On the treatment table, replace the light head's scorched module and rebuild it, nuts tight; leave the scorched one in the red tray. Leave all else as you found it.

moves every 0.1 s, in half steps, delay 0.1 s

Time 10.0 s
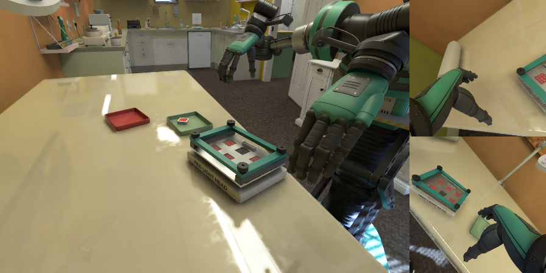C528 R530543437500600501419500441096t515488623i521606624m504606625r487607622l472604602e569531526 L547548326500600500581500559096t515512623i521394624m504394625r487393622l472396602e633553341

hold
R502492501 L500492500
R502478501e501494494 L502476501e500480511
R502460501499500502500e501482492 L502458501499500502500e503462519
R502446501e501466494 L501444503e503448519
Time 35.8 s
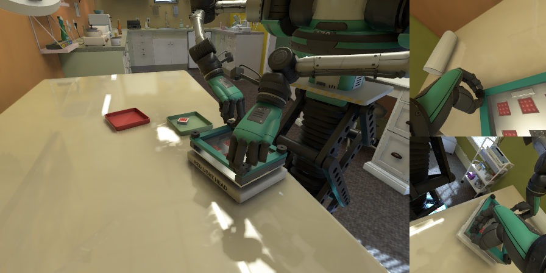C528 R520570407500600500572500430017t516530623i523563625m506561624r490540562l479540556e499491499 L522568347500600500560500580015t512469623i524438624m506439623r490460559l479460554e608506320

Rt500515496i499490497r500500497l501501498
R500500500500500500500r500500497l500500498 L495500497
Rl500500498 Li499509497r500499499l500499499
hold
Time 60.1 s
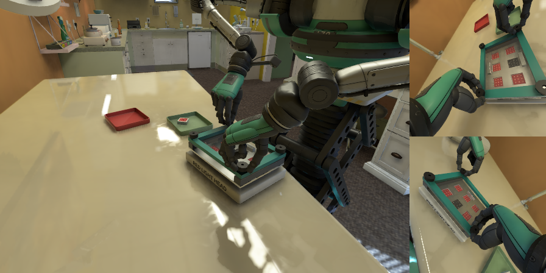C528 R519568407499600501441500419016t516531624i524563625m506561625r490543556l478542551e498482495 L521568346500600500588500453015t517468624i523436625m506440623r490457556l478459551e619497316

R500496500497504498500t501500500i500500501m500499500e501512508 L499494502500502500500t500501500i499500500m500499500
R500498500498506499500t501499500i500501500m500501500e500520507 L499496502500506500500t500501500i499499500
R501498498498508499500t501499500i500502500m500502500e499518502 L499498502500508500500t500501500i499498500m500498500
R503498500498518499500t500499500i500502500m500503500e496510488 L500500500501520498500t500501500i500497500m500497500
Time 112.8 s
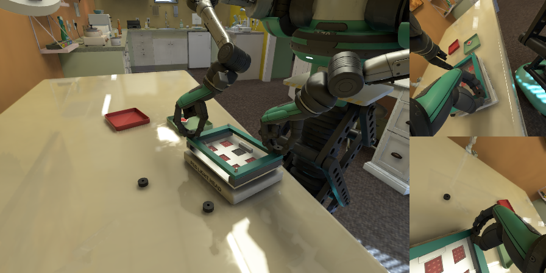C528 R491569388500600501400500510017t515529624i523561624m506561624r490542556l478542551e499483457 L545567364500600500569499428016t514469624i524437625m505439624r490458556l478458551e630490314

R499498504498392499500 L502496504502482501500
R500496503498406499500 L502498504
R500494503497432498500e497496567
R499494502497460498500
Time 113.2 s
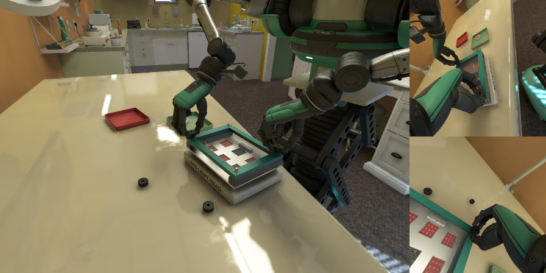C528 R491568388499600502419500441017t517530623i524562624m506562624r490542556l478542551e497478474 L545566364500600500578500437016t515469624i524437625m505440624r490458556l478458551e633488314

R500494500497482498500
Lt503479492m500507497
R502498501498500499500
hold
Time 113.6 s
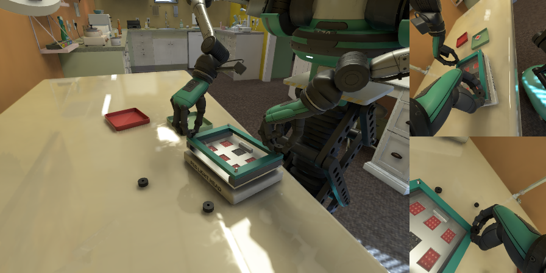C528 R491568388500600501427500432017t517530623i524562624m506562624r490542556l478542551e497478479 L545566364500600500578500437016t515469624i524437625m505440624r490458556l478458551e633488314

R500496500 L500498503
R500494500t500523492m499490496 L500494503
R496488495498498499500 L492488497t503478492i498514495m500508497
R488482486498492499500 L479482488500500500500
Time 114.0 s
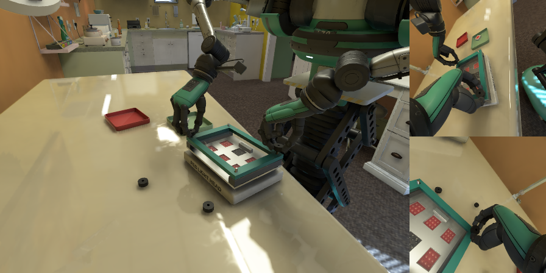C528 R491567388500600501427500431017t517531623i524562624m506562624r490542556l478542551e497478479 L545565364500600500578500437015t515469623i524437625m506440624r490458556l478458551e633488314

R476486471498484499500 L459482471500498500500
R470500459498474499500e498516489 L438488456500496500500t502485495i498510496m500505498r499499499
R466518454498470499500e495530482 L422494448500494500500t502486496
R467540460498472499500e496534471 L414500442500492500500t502484495i498511496
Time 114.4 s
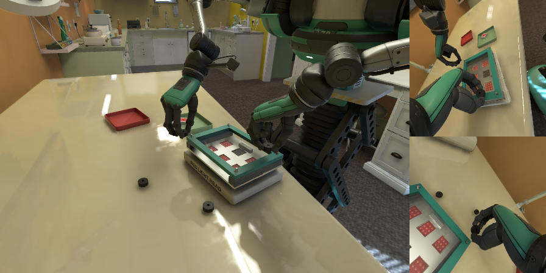C528 R485566382499600501438500422016t515532623i524563625m505563625r490542556l478542551e497478477 L535562357500600500579500439016t515469624i524437625m506439624r490457556l478458551e628487314

R472556466498482499500 L410502440499492502500t502481494i498512496m500506498
R481568475498492499500 L410504440497494500500t502479493i498513496m500507497
R487570481 L410504440497494500500t502478492i498514495m500508496
R490564486 L410502440499492502500
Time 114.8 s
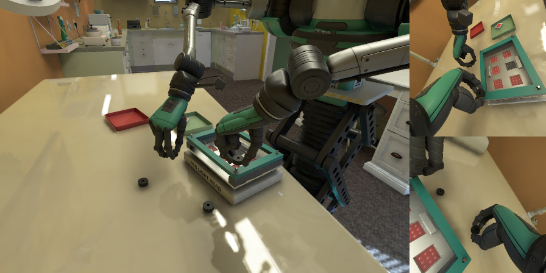C528 R479579375500600501448501415016t515532623i524563625m505563625r490542556l478542551e496486470 L515562345501600500582500443016t515469624i524437625m506439624r489457555l478458551e614490316

R492552490 L410504440499492502500m500508497
R496536495 L410504440499492502500
R500522497 L417512444497492500500
R500512500 L431526452497494500500
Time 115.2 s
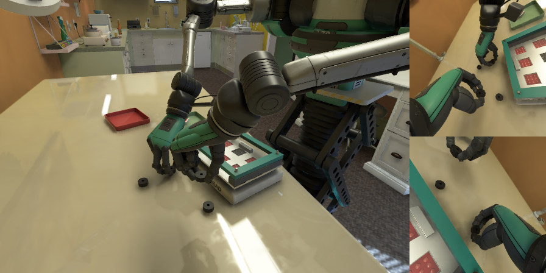C528 R478589373500600501447501415016t515532623i524563625m505563625r490542556l478542551e497493465 L496563332500600501585500447015t515469624i524438625m507439624r489457555l478458551e598495323

L451548466499496502500
R502504501 L469568478
L482578487497498500500
L490576493
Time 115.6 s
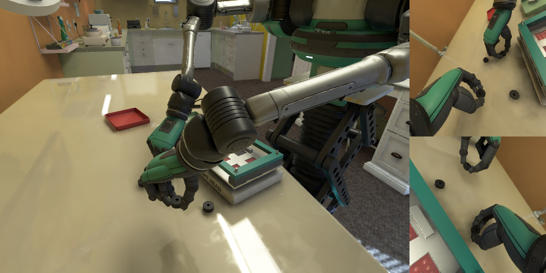C528 R478589373500600500447500415016t515532623i524563625m505563624r490542556l478542551e497494464 L487574325500600501586500450015t515469624i524438625m507439624r489457555l478458551e584505335

L493566495
Rt501521493i498491497m500488495 L497546498
L502526501
L503514500
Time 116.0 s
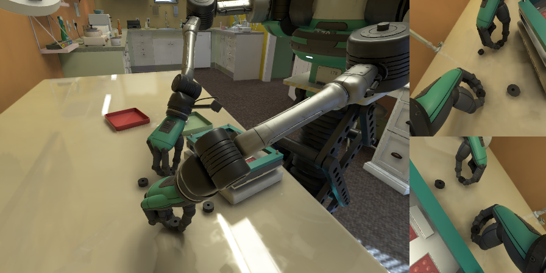C528 R478589373500600500447500415016t515532623i524563625m505563624r490542556l478542551e497494464 L486586325500600500587500450015t515469624i524438625m507439624r489457555l478458551e574513349

hold
hold
hold
Rt501517495i498493498m500491496 Lt502483495i498510497m499506498
Rt500506499i499498500m500497499 Lt501494499i499503499m500502499
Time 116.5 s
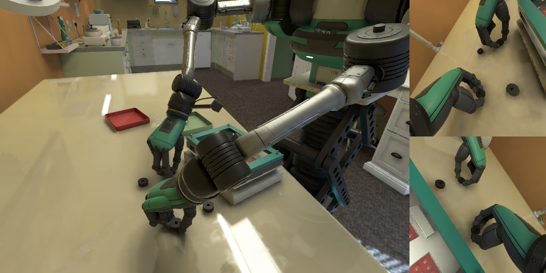C528 R478589373500600500447500415016t515531624i524563624m505563624r490542556l478542551e497494464 L487587325500600500587500450015t515469624i524438625m507440624r489457555l478458551e574514350

Rt500499500i500501500m500501500 Lt500501500i500499500m500499500
Rt500499500i501501500m500501500 Lt500501500i500499500
Rt500499500i501502500m500502500 Lt500501499i500498500m500498500
Rt500498500i500503500m500502500 Lt500502500i500497500m500497500
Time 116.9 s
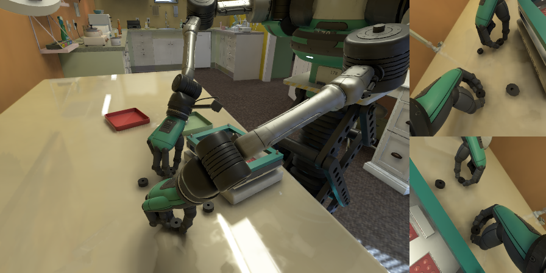C528 R478589373500600500447500415020t515529624i524564625m505564625r490542556l478542551e497494464 L487587325500600500587500450019t515471624i524436625m506438624r489457555l478458551e574514350

Rt500493500i500506500m500506500r500499501l500499501 Lt500506500i500493500m500492500r500501501l500501501
Rt500486500i500512500m500512500r500497503l500500503 Lt500513501i500485501m500487501r500501502l501503503
Rt500481500i500511501m501512501r500498506l500499504 Lt500518501i500481501m500487501r500502506l501503504
Rt500482500 Lt500517500i500482500m500490501r500501504l501501505
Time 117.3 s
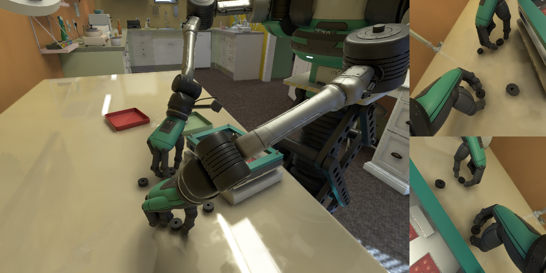C528 R478589373500600500447500415036t515522624i525573625m505573625r490540558l478541553e497494464 L487587325500600500587500450034t515478624i524429625m506429625r490458557l478460552e574514350

Rt500487499i499504500r500500503l501498505 L500506500i500486500m500492501r500501507l501500504
Rt500499500i499504500r500500502l501498503 Lt501500500i500491500
Rt500505501m500502500r500500502l501499503 Lt500495500m500494501r500501504l500500502e503502495
R500500500t500507501i500501500m500503500r500500502 L500500500i500499500m500494501l500500502
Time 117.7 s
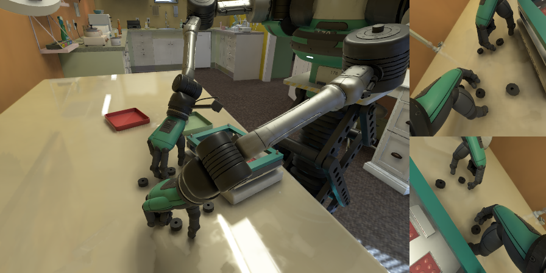C528 R478589373500600500447500415054t515509624i524579625m506577625r490540563l479539558e497494464 L487587325499600500587501450056t515490624i524414625m506423625r490459564l479461557e574514351

R500494500r500500502l500500502 L500494497t500497500i500501500r500500501
R499480502500508500500t501508500i500496500m500497500l500500501 L501482498i500504501m500499501
R499464502500518500500t501517497i499490499m500490498r500501498l500500498 L509466501500502500500i500506501m500502500l501500501
R502446504500532500500t500499500i500501500m500499500r500500501l501500500 L518448503500506500500m500503500
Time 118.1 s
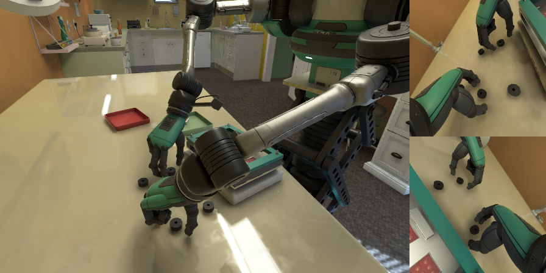C528 R478587373500600500444500417046t515517624i523577625m506578625r490540565l479539559e497494465 L486585325500600500586500450053t515486624i524415625m506419626r490460566l478461559e577513345

R503432507500546500500t499495500i500503500l500500501 L527438504500510500500i500504500
R504424512500566500500r500500502e502464494 L537432506500518500500t500492499i500503499m500504499
R503420519502582501500 L550430508502532501500t501478497i499509499m500511498r500500497l500500498
R509426533502594501500t500499500m500501500 L564438510503548500500t500501501i500501500m500499500r501500500l500501500
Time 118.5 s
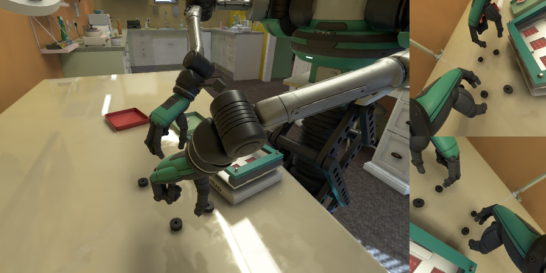C528 R478572375500600499416500446048t515516624i523578625m506578625r490540566l478539560e497488467 L493571326500600499580500441045t515482624i524421625m506423625r490460566l479461559e587504332

R513440548501600498500 L577448512501564498500m500497500r500500501l500500501
R514458564501604498500 L587460515501582498500m500494501l500500501
R517472577501606498500 L593470517501594498500t500505500
R519486581501600496500 L595480518502604497500
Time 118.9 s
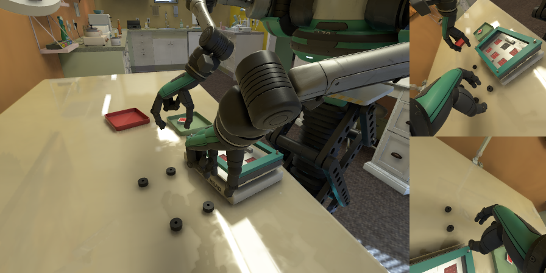C528 R481560386500600499402500517049t515515624i523578625m506579625r490540566l478539560e498483463 L510561329499600499541500409048t515484625i524421626m506422625r490460566l479461560e595499325

R521498578499590494500 L592484515502608497500
R522504567495574489500 L580486515502610497500
R524506553489556485500 L565488511502610497500
R524508536483538479500 L546492510502612497500
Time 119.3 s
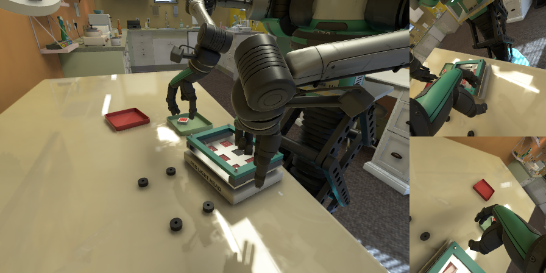C528 R486560401504600494429507571049t515515624i523578625m506579625r490540566l478539560e497486466 L528558332498600499464499407048t515485624i524421626m506421625r490460566l478461559e596498324

R522510520477522477500e495506553 L530494506502612497500e462480522
R522510510471510475500 L515498506501608498500e461458524
R521508505470502474500 L507500505504602501500e466442525
R523510502468500473500 L505500506508594506500e486450512
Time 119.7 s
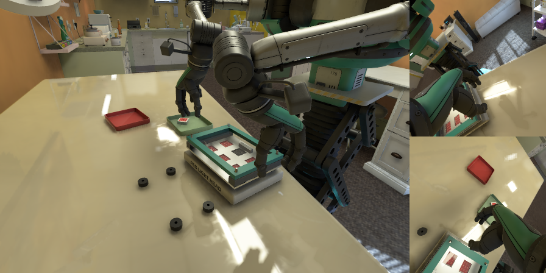C528 R491562405518595474444532576049t515515624i523578625m506579625r490540566l478539560e496488478 L534558334498600501408499461048t515485624i524421626m506421625r490460566l478461559e590492328

R524512500467500474500 L506502509512584511500e507468497
R524512500467500477500 L508506513516570519500
R524514497469500478500 L509508519522560525500
R523518494475500480500 L510508521524552532500
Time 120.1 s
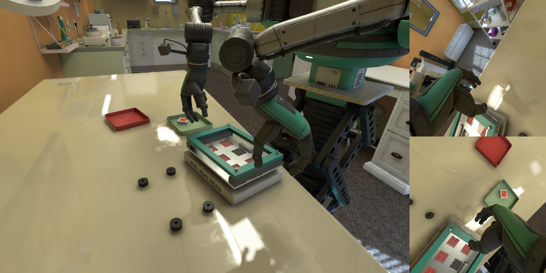C528 R496564404534581453452558565049t515515624i523578625m506579625r490540566l478539560e497492491 L535559337490599513402488518048t515485624i524421626m506421625r490460566l478461559e591484327

R521524490480500483500 L511508522525546534500
R521528488484500489500 L510508524525542537500
R519528487489500492500 L510510524524540539500
R515526486 L510512524521538539500
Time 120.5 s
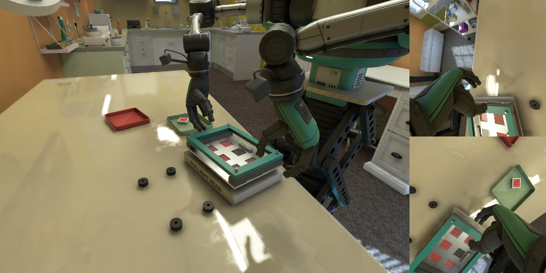C528 R501569401542569442459572556049t515515624i523578625m506579625r490540566l478539560e498496496 L536560342473589536421458545048t515485624i524421626m506421625r490460566l478461559e605484320

R512524486 L509514526519534540500
R507516490 L504520525516528536500
R503510495 L500524527513522531500
R501504498 L496526527510516524500
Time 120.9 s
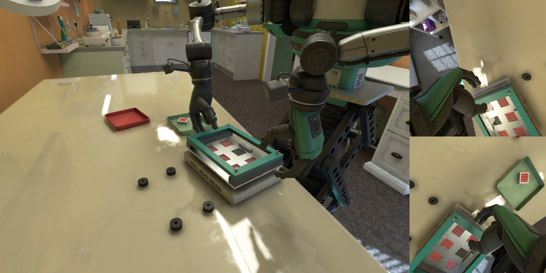C528 R504573399543568441460573555049t515515624i523578625m506579625r490540566l478539560e498498494 L537564348461575554448434554048t515485624i524421626m506421625r490460566l478461559e619488315

L493526524506510516500
L492526519503504510500
L491524516
R500500500 L493518510500500500500
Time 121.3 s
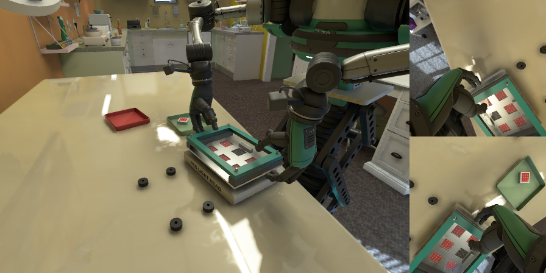C528 R504574398543568441460573555049t515515624i523578625m506579625r490540566l478539560e498499494 L535569353457568559460427555048t515485624i524421626m506421625r490460566l478461559e622492315

L497510508
L499504502
hold
hold
hold
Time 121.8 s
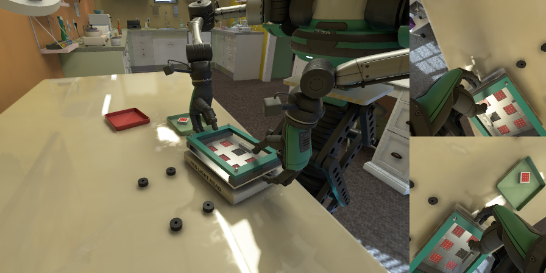C528 R504574398543569441460573555049t515515624i523578625m506579625r490540566l478539560e498499494 L534572354457568559459427555048t515485624i524421626m506421625r490460566l478461559e620494315

hold
R500502500 L497502500500502500500
R502506501500502500500 L496504499
R506508499500504500500 L492508501500504500500
R507510497500506500500 L490512503500504500500
R507510493 L488512506500504500500
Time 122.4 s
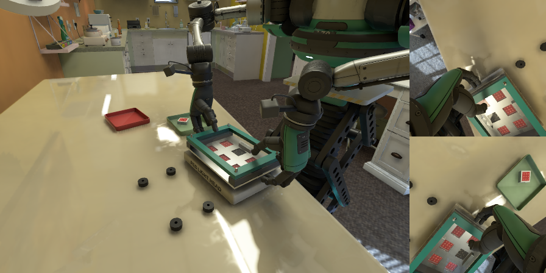C528 R504575398542568441460573556049t515515624i523578625m506579625r490540566l478539560e498499494 L533573354458568560460427556048t515485624i524421626m506421625r490460566l478461559e619494315

R507508490500502500500 L487510508500504500500
R508504489 L489504512
R508500489 L492500511
R507498490 L493498510
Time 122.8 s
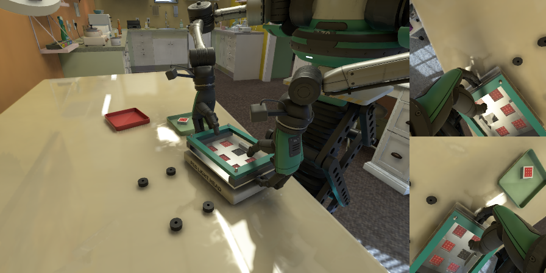C528 R505577397541569440462573557049t515515624i523579625m506579625r490540566l478539560e498500492 L531575356460568561462427557049t515485624i524421626m506421625r490460566l478461559e616495316

L495498507i500502500
Ri500498500
Lm500502500
Rm500498500 Li500503500
Ri500497500
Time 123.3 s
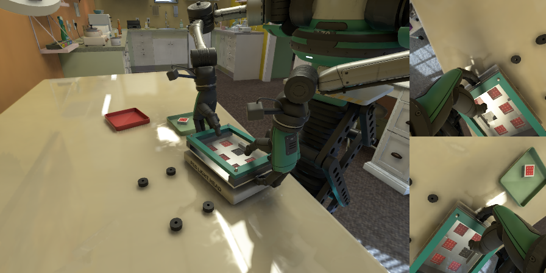C528 R506577395541569440461573557050t515515624i524580625m506579625r490540566l478539560e498500491 L530575357460568561462427557050t515485624i524420626m506420626r490460566l478461559e614495317

Rt500503500i500499500m500500501 Lt500497500i500501500m500501500
R503500500t500505500i500499500m500501500 L502500501t500495500i500500499
R502502501i500500501
Rt500504500i500499500 L501502498t500496500
Rt500504500 L501502498t500496500i500500501
R499502502 Li500500501
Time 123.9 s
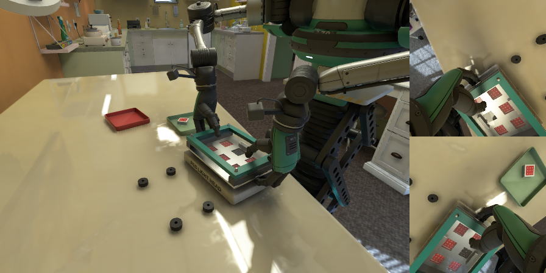C528 R506577395541569440461573557045t515520624i524580626m506579625r490540566l478539560e498500491 L530575357460568561462427557044t515480624i524419625m506421626r490460566l478461559e615495317

R499500502t500499500m500499500 L501500498t501487497i499507500m500508498r500500499l501500499
R499496502t501513497i499492499m500493498r500500499l501500498 L501496498t503466488i498519497m499519494r500500497l501500497
R500490500t504535487i498480496m499482495r500500497l501500497 L500490500t506450472i497530492m499529488
R500482500t507552471i497469491m499472489 L500482500t507452469i498530490m499529487r500500497
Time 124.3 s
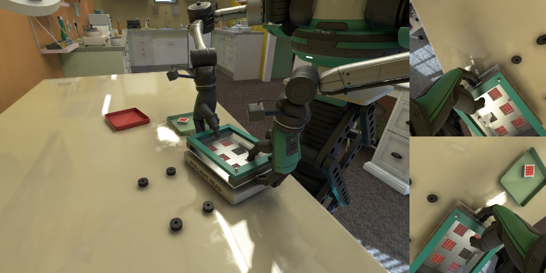C528 R506577396541569440462573557036t515527623i523578625m506577625r490540565l479539559e498500491 L530575357460568561462427556031t515470623i523424625m506425625r490460564l479461558e615496316

R502476501t508549469i497467490m499470487r500500497l501500497 L502478501t508453472i498530490m499530487r500500497l501500498
R502472501i497466489m499467486r500500497 L502472501t507459478i498527492m499528489l501499498
R500468500t508543474i498468490m499469487l500500498 L500468500t501509502i499505500m500505500r500500502l500500503
R500466500t507539479i498474493m497474490r500500497l500500498 L500466500t501511503i499506501m500506500r500499504l500500503
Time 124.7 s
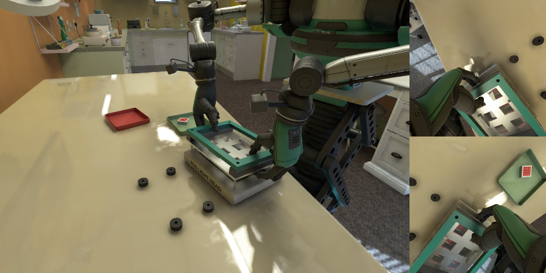C528 R506572396542567438463574555028t514532622i523575625m509575625r490540561l479539556e498499493 L530570357459567562463426555028t514468622i524425625m507425626r490460561l479460555e617494316

R500466500t501489503i500495501m496495500r500501504l500500503 L498464499t502512503m499508499l500500503
R500470500505500503500t502486504i499495501m496494500l500501504 L497462500t502509502i499509500m499510498r500500502l500500502
R503476500t504485504i500494501m498493499 L498468503t500501500i499509499m499510497
R502480497t504490501i500493499m498493498r500500502l500500502 L499478504t500497499i500507498m499508497
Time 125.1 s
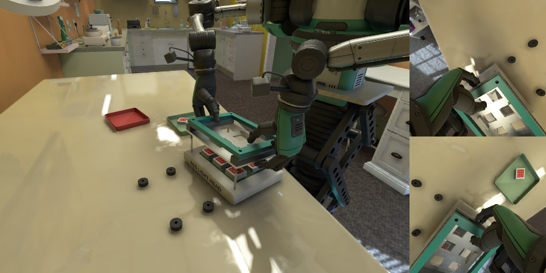C528 R506565396542567438463574556035t514523625i524573626m506573626r490541564l479540558e498497494 L530563356459568561462427556037t516481625i523428626m506429626r490459566l479461559e618492316

R501486498m499494498 L500486503t500495499i500506498
Rt501499500r500499501 Lt500494499
Rt500502500i499496499 Lt500493499
Rt499505500 L499498502
Rt499506500m501497499 Lt500492498
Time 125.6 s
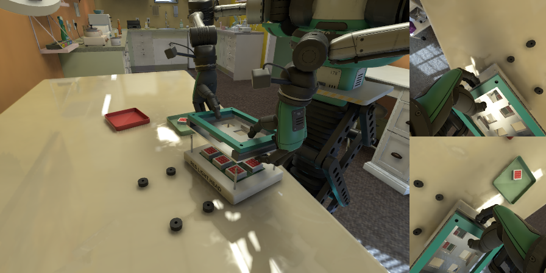C528 R506563396541568439462573557038t517517625i524569625m505569625r490540566l479539559e498496493 L530561357460568561462427556035t515481625i524431625m506430625r490460566l479461560e618491316

Rt499507500i500498500 Lt500491498
Rt499507499 Li500504499m500505498
Rt499508499 Lt501490499
Rt499508498 Lt501490499i499503500
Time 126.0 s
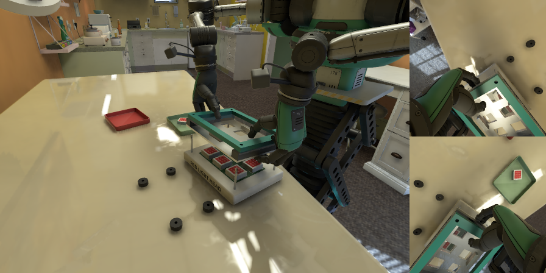C528 R506563396541568439462573556037t516519625i524570626m506570626r490540566l479539559e498496493 L530561357460568561462427556034t514480624i524431625m506430625r490460566l479461560e618491316

R498498499t499508498i499497499m500496498 L498498499t501489499
R491496491501500498500t499509498 L493498493500498497500t502489499
R478496482503498495500i499496499 L480496483502498494500
R460496470505498493500t500508499e493494458 L460496470503498492500t502489498i500505499
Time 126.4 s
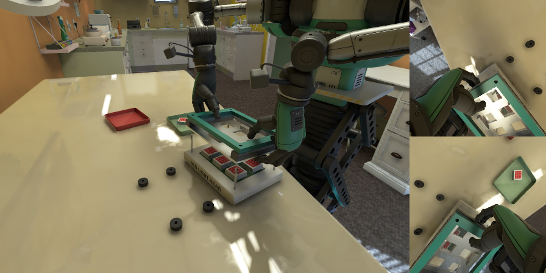C528 R505563395541568439462573556035t515521624i524571626m506571625r490540566l479539559e497496493 L529561356460568561461427556035t514478625i523429626m506429625r490460566l479461560e617491316

R442496457506498495500t500508499i500495499 L442498457503498492500m500507498
R429496448504498498500t500508499m500494498 L430500446t502489498i500506499
R424496442503498500500t500508499 L424500442500498497500
R420496439t500509499 L422500443498496499500t502488498m500508498
